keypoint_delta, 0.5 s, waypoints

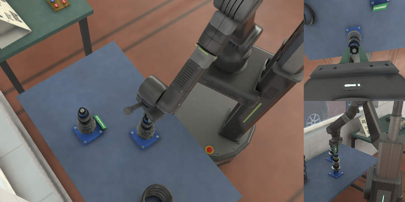R 74 1161 460, 0 100 0, -55 0 84, 27. Base. Camera 1397, 7 91 41, 100 -7 0

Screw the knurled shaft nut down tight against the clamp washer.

R500501500479499498520499500 B500500500
